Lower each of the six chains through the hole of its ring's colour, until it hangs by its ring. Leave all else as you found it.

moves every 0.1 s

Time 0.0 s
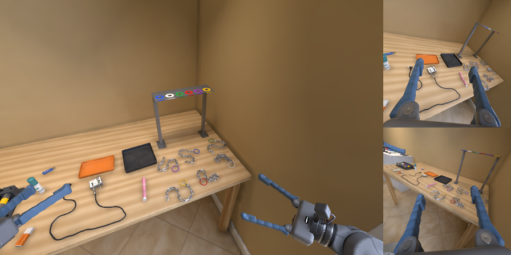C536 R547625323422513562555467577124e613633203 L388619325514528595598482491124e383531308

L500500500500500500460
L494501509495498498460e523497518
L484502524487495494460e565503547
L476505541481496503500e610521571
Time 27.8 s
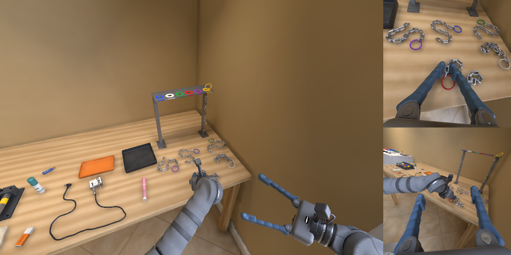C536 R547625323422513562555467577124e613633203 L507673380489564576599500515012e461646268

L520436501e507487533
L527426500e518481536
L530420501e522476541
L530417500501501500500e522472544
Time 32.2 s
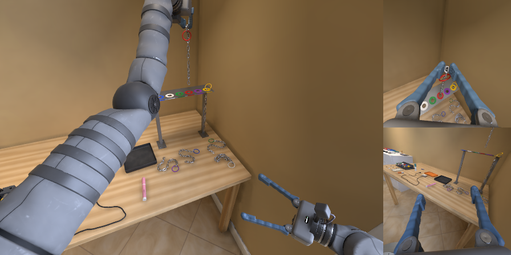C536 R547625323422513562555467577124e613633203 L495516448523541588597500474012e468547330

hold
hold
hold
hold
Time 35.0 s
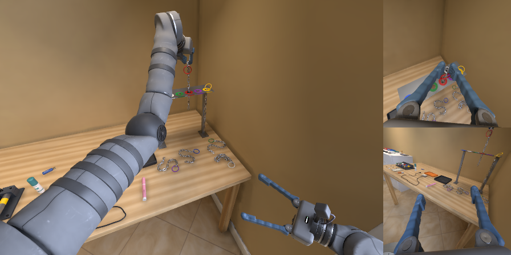C536 R547625323422513562555467577124e613633203 L495555447521558579597500474012e470568330

L496565501491500502500
L497558504
L500549507
L504539508
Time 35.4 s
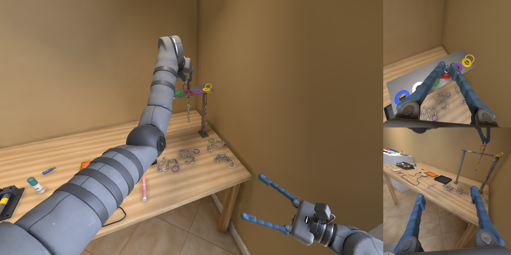C536 R547625323422513562555467577124e613633203 L494574448520564574597500474012e469576330

L506530507
L505521504
L503513502
hold
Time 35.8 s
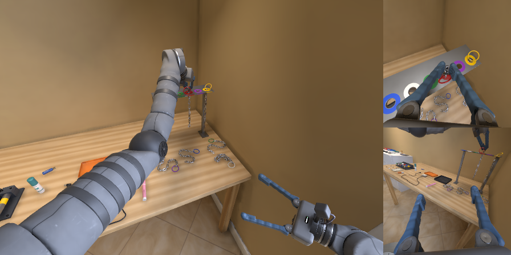C536 R547625323422513562555467577124e613633203 L496584450520564574597500474012e470580328

L501503500
hold
hold
hold
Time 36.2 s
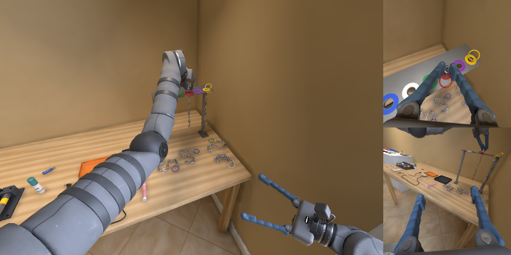C536 R547625323422513562555467577124e613633203 L496585450520564574597500474012e470580328

hold
L500500500500500500530
hold
hold
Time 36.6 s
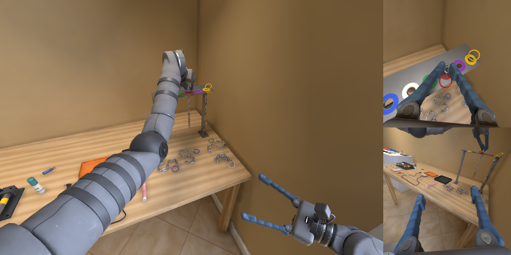C536 R547625323422513562555467577124e613633203 L496585450520564574597500474012e470580328

hold
hold
hold
hold
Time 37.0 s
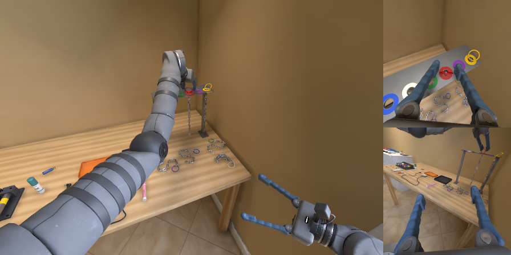C536 R547625323422513562555467577124e613633203 L496585450520564574597500474042e470580328

hold
hold
hold
hold
